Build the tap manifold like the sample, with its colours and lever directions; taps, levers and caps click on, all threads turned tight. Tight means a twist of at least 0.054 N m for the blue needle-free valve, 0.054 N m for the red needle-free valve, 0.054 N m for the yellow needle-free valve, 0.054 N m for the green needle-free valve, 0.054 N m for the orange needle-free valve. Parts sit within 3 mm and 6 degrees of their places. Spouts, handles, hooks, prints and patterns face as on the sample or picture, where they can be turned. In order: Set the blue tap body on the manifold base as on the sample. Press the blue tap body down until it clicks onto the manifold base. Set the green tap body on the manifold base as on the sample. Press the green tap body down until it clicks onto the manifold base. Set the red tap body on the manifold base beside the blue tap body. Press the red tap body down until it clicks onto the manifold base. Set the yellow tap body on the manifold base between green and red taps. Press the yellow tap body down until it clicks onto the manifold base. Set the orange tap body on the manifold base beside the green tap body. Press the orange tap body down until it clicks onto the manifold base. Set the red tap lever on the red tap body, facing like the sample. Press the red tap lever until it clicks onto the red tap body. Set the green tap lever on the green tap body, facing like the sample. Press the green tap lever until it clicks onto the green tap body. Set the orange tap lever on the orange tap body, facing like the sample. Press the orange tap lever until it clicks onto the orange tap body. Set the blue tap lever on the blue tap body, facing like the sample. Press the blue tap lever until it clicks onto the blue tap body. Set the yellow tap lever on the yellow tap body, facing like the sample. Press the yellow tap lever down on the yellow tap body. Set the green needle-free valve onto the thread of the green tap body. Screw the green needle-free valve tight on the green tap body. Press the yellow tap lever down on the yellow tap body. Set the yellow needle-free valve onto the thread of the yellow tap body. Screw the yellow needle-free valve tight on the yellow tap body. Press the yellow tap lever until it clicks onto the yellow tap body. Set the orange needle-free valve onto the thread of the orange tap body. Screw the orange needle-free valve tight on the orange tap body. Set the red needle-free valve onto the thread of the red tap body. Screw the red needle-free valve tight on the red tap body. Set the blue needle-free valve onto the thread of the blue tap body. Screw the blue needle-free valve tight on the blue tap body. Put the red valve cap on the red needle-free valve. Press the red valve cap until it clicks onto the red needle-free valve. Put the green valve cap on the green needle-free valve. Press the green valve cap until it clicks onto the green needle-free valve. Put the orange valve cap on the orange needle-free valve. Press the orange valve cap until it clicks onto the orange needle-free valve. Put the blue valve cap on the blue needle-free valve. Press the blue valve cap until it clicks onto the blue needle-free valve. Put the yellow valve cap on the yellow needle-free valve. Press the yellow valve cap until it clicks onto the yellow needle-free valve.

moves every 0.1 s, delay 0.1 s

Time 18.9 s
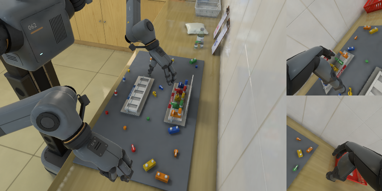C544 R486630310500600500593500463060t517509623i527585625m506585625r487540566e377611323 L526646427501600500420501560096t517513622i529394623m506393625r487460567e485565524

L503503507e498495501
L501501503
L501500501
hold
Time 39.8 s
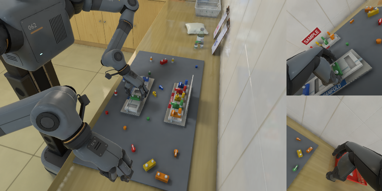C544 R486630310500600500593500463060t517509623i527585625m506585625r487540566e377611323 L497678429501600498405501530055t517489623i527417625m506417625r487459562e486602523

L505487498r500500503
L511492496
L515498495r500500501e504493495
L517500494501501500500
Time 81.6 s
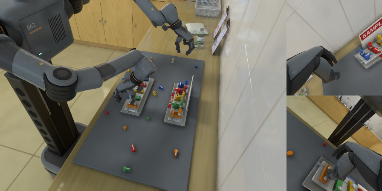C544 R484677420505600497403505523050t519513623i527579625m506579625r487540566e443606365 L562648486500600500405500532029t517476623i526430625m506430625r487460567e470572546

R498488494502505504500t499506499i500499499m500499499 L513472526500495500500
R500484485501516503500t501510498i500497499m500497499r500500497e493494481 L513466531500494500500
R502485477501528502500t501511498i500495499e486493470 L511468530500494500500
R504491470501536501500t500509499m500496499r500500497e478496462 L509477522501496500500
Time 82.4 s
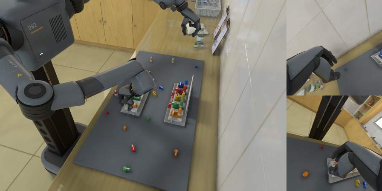C544 R487671403500600499441501581028t517525623i526570625m506570625r487540566e430603343 L570630503500600500402500520029t517476623i526430625m506430625r487460567e465567548

R506502465500543500500m500501500e461495470
R506503465500544499500m500501500e461493473
R505505465500544499500t500499500e462493477
R505506465501543500500e464492481
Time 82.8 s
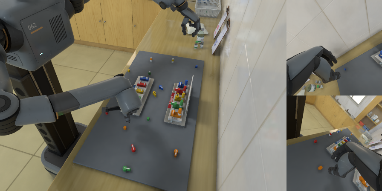C544 R490671388500600498503502600029t517524624i526569625m506570624r487540567e413601329 L570630503500600500402500520029t517476623i526430625m506430625r487460567e465567548

R505507465501543500500
R505508464500544500500
R505509466500543499500
R505511468500541499500
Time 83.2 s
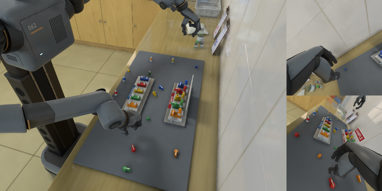C544 R492674373499600499564501577029t517524624i526569625m506570624r487540567e399598323 L570630503500600500402500520029t517476623i526430625m506430625r487460567e465567548

R504511471500538500500
R503509478500529500500
R503506486499518500500
R502504494499508500500
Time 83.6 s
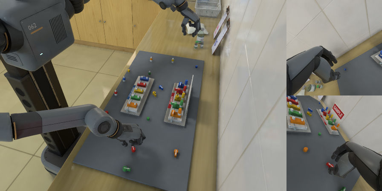C544 R494678361500600500595500532029t517524624i526569625m506570624r487540567e391602322 L570630503500600500402500520029t517476623i526430625m506430625r487460567e465567548

hold
hold
hold
R501504500
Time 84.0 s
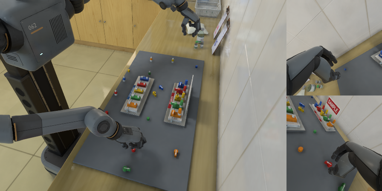C544 R495679359500600499597500525029t517524624i526569625m506570624r487540567e391604322 L570630503500600500402500520029t517476623i526430625m506430625r487460567e465567548

R503508501500501500500
R503512501
R503514500t500503500i500497500m500498500
R501512500t500506500i500495500m500496500
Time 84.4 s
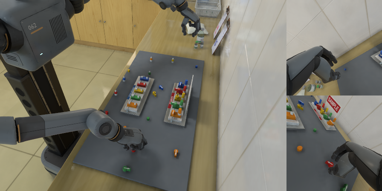C544 R496683359500600499597500525029t517524624i526569625m506570624r487540567e392607323 L570630503500600500402500520029t517476623i526430625m506430625r487460567e465567548

R500508500m500496500
Rt500505500i500495500m500496500
R500501500t500504500i500495500m500496500
Rt500504500i500495500m500496500
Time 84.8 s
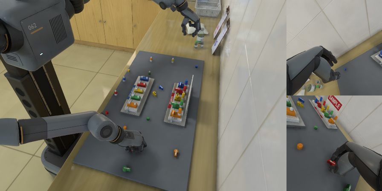C544 R496686359500600499597500525017t517530624i525563625m506565624r487540567e392609324 L570630503500600500402500520029t517476623i526430625m506430625r487460567e465567548

Rt500505500i500495500m500496500
R500499500t500505500i499495500m500496500
R500496500t500499500i500499500m500496501
R500491502500499500500t501503499i500498499m500499500
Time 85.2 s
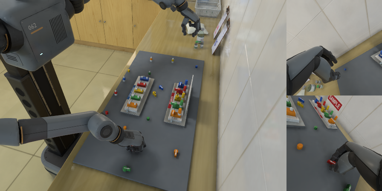C544 R496686359500600499597500524010t516533624i525559625m506561625r487540567e392609324 L570630503500600500402500520029t517476623i526430625m506430625r487460567e465567548

R500485511500496499500t501508497i500496498m500499498r500500499
R501481522500494500500t501512496i500495498m500498497r500500497
R501482535500491500500t501509498m500498499
R502483546500487500500m500497499r500500497
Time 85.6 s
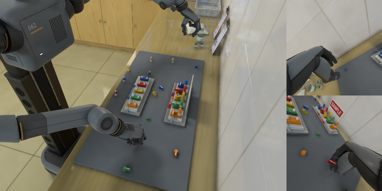C544 R497679366500600499595500531008t517535623i525559625m506561624r487540565e393607323 L570630503500600500402500520029t517476623i526430625m506430625r487460567e465567548

R502486551500486500500r500500497
R503487552500485500500r500500497
R503489551500485500500
R502490552500485500500r500500497e528499511
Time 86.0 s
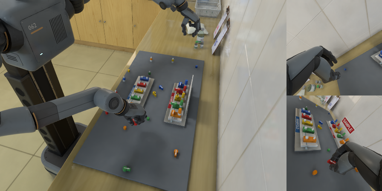C544 R497673388501600499586500551009t517535624i525559625m506561624r487540561e401607326 L570630503500600500402500520029t517476623i526430625m506430625r487460567e465567548

R502492552500485500500
R502493552500486500500
R502494552501486500500r500501498 L500500500
R502496553501485500500
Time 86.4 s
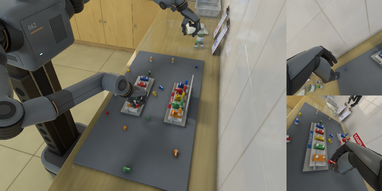C544 R498670410501600499573500568009t517535624i525559625m506561624r487540559e413608332 L570630503500600500402500520029t517476623i526430625m506430625r487460567e465567548

R503498553500485500500
R503499553500485500500r500502499
R502500552500485500500
R502502552500486499500e529499533
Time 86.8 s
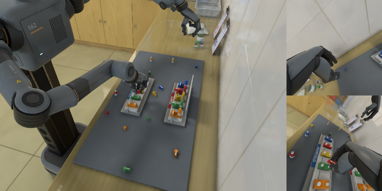C544 R499669433501600499555501583009t517535624i525559625m506561624r487542557e427609343 L570630503500600500402500520029t517476623i526430625m506430625r487460567e465567548

R502503550500486499500t501509497m500496498
R502504546501487500500t501510497i500494498m500495498
R501503534501491500500
R500502520500494499500
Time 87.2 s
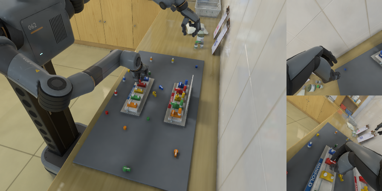C544 R499671454501600499538501593008t517535624i525559625m506560624r486543557e438609358 L570630503500600500402500520029t517476623i526430625m506430625r487460567e466567548

R500500508t501508498i500495499m500496499
R500500502t501507498i500496499m500497499
hold
hold
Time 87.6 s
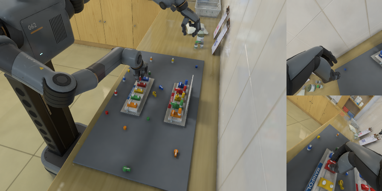C544 R499671458501600499534501594008t517535624i525559625m506561624r486543557e441609362 L570630503500600500402500520029t517476623i526430625m506430625r487460567e465567548

R500502499502501501500
R500505499502502502500
R500507499502502501500
R499507500
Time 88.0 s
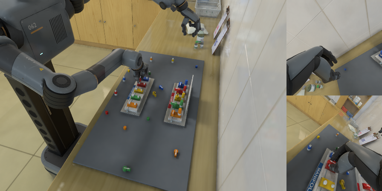C544 R499672457500600501536499593008t517535624i525559625m506561624r486543557e440610362 L570630503500600500402500520029t517476623i526430625m506430625r487460567e466567548

R499507500
R500506500
R500505500
R500504500
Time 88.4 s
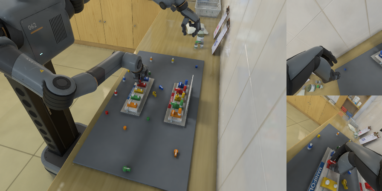C544 R499675457500600501536499593008t517535624i525559625m506561624r486543557e439612362 L570630503500600500402500520029t517476623i526430625m506430625r487460567e466567548

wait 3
Rt500504499i500498499m500498499
Rt500501500i500500501m500499500
Rt500499500i500501500m500501500
Rt500498500i500502500m500502500
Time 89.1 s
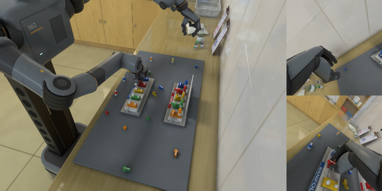C544 R499676458500600502536499593010t516533624i525560625m506561624r486543557e439612363 L570630503500600500402500520029t517476623i526430625m506430625r487460567e466567548

Rt500498500m500503500
Rt500497500i500503500m500503500
Rt500494500i501507500m500506500r500499504
Rm500504500r500499505
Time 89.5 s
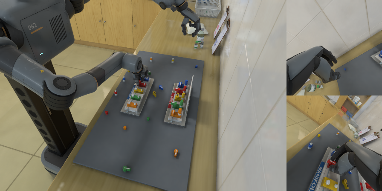C544 R499676458500600501536499593016t516531624i525562625m506564624r486543557e439612363 L570630503500600500402500520029t517476623i526430625m506430625r487460567e466567548

Rr500499505
Rr500499505
Rr500499505
Rr500499504
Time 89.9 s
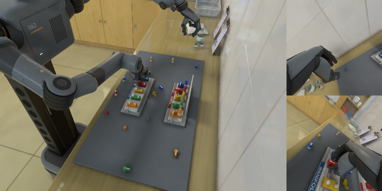C544 R499676458500600501536499593025t516526624i525568625m506567624r487541564e439612363 L570630503500600500402500520029t517476623i526430625m506430625r487460567e466567548

hold
hold
R500495500
R500491500t501502499i500498499m500498500
R502489503t501505499i500496499m500499500
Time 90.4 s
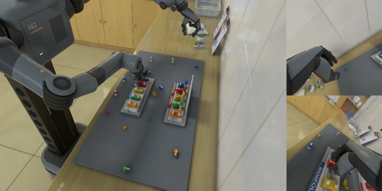C544 R499675458500600501536499593025t516526624i525568625m506567624r487540567e439612362 L570630503500600500402500520029t517476623i526430625m506430625r487460567e466567548

R504491507499500500500t500501500i500498500m500498500
R507495511498500500500t500502500i500499500
R508500512498500500500t500506499i500498500m500497499r500500498
R506505508t500499500i500501500m500500501r500500501
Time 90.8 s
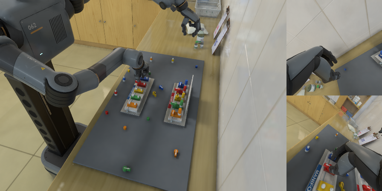C544 R501672460500600500536500593020t517529623i525565625m506565624r487540567e441610365 L570630503500600500402500520029t517476623i526430625m506430625r487460567e466567548

R503508502499500500500i500501500m500501500r500500501
R501509498r500500501
R501512497
R501514496t499495501
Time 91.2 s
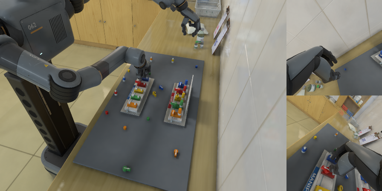C544 R503673462500600499536501593017t517532622i525565624m506565624r487540567e443610369 L570630503500600500402500520029t517476623i526430625m506430625r487460567e465567548

R501516496t499493502
Rt498492502
R501516497t498491503
Rt497490503
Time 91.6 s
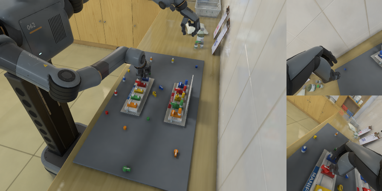C544 R503673462500600498536501593016t518533622i525566624m506566624r487540567e443611369 L569630503501600500402501520029t517476623i526430625m506430625r487460567e466567548

Rt497490503
Rt497489503
R500516496
R500512496t496489502
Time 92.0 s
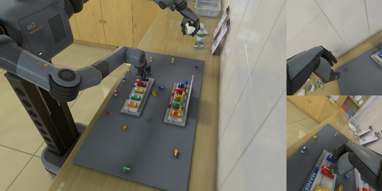C544 R503673463500600498536502593018t518531623i525566624m506566624r487540567e443610370 L569630503501600500402501520029t517476623i526430625m506430625r487460567e466567548

R499507497t496489502
R498502498t497488502
R497499498t497488502
R497501498
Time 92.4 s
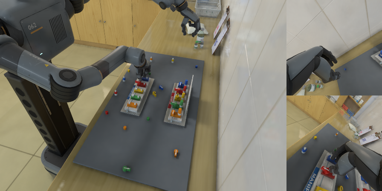C544 R503673463500600498536502593022t516527624i525566624m506566624r487540567e443610369 L570630504500600500402500520029t517476623i526430625m506430625r487460567e465567548

R499504499t500496500
R501507499t502506499
R501510498e500501501
R501512497t502509498
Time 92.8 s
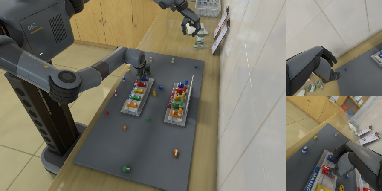C544 R502674462500600498536502593029t515520625i525566624m506566624r487540567e442611369 L570630503500600500402500520029t517476623i526430625m506430625r487460567e466567548

R502514498t502510498
R502514499t502510498
Rt502510498
Rt501511499
